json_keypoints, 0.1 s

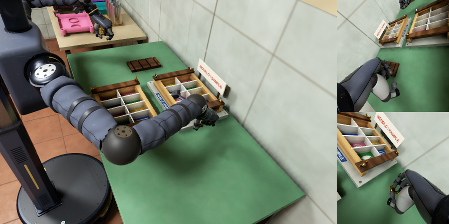R 527 -461 97, 0 -1 -100, 98 18 0, 3, tips 18 34 106, 18 58 108, 6 45 63, -10 42 56, -22 42 51. L 460 270 172, 0 0 -100, -57 82 0, 12, tips 17 -28 107, 17 -67 108, 7 -44 74, -10 -40 66, -21 -39 60. Base. Camera -32 -884 801, 48 55 -68, 80 -60 9
{"right": {"points": [527.0, -460.1, 216.8, 515.7, -462.9, 96.9, 538.2, -458.7, 96.8], "thumb": [17.8, 33.6, 106.1], "index": [18.4, 58.3, 107.9], "middle": [6.5, 44.7, 62.7], "ring": [-10.3, 42.4, 55.7], "little": [-21.8, 41.5, 50.7]}, "left": {"points": [459.6, 270.4, 292.1, 450.7, 283.1, 172.0, 469.2, 256.7, 172.1], "thumb": [17.4, -27.7, 106.5], "index": [17.4, -66.5, 107.7], "middle": [6.6, -43.5, 74.0], "ring": [-10.0, -39.6, 66.4], "little": [-21.0, -38.8, 59.8]}, "base": [0.0, 0.0, 0.000]}

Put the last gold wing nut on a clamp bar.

{"right": {"points": [510.1, -436.9, 231.3, 500.1, -440.0, 111.3, 519.0, -433.3, 111.2], "thumb": [17.8, 36.8, 104.7], "index": [18.8, 53.7, 105.3], "middle": [6.4, 44.9, 63.3], "ring": [-10.6, 42.6, 55.4], "little": [-21.3, 41.0, 51.3]}, "left": {"points": [459.4, 270.3, 292.2, 450.5, 282.9, 172.1, 468.9, 256.7, 172.3], "thumb": [17.1, -28.4, 106.4], "index": [17.3, -66.4, 107.6], "middle": [6.6, -43.5, 73.9], "ring": [-10.1, -39.7, 66.4], "little": [-20.7, -38.6, 59.8]}, "base": [0.2, 0.0, 0.000]}
